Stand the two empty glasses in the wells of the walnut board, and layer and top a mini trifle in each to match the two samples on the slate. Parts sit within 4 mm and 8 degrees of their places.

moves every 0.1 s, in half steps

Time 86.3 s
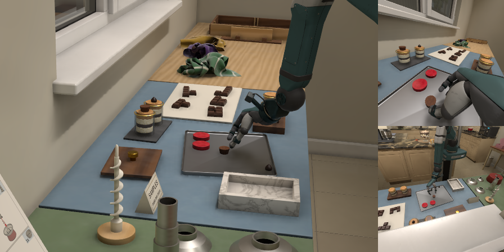C519 R534653664445583497495500600024t515519624i516574625m506543574e582526620

hold
R486506499500498500500
R472514497500496500500
R476522499500496500500
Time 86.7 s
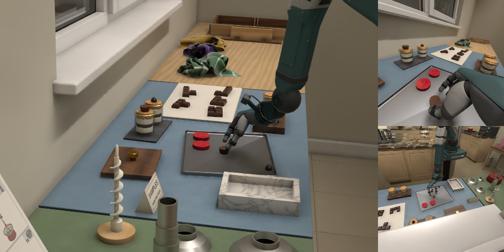C519 R531655663445583496493500600024t515519624i516574625m506543574e580528620

R488526500t500506500i500496500
R498520500t500513500i500490500
R500512500i500490500
Rt500501500i500495501
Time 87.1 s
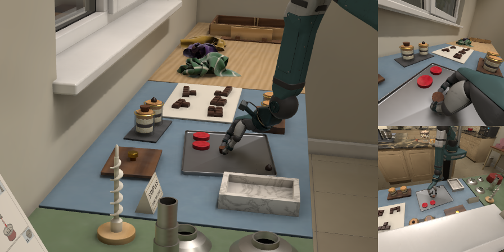C519 R530659663445583496492500600012t515528625i515567626m506543574e578532621

Rt500502499i500498499m500500499
Rt500503499i500498499m500500497
Rt501508498i501495498
Rm500500497
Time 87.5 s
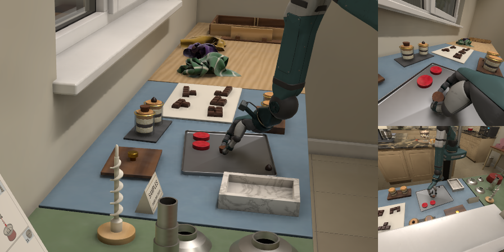C519 R530659663445583496492500600012t515528624i516567625m507543572e578532621

Rt500506499m500500497
Rm500500497
R500496498m500500497
R500478498m500500497
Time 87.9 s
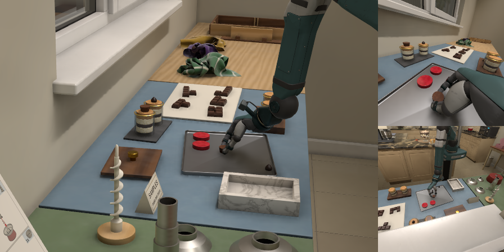C519 R530659663445583496492500600011t515529624i516566625m507544568e578532621

R502454502
R508422514500504500500
R519400531500508500500
R536406557500512500500
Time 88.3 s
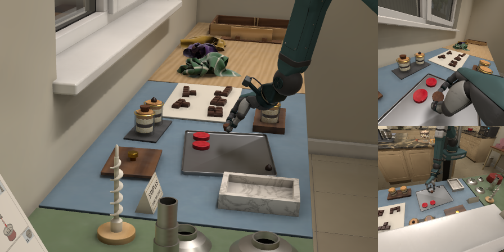C519 R533641668444583498496500600011t515529624i516566625m507544566e584519616

R553428578500518498500
R563454596500520500500
R568474604500522500500
R572488608500522500500
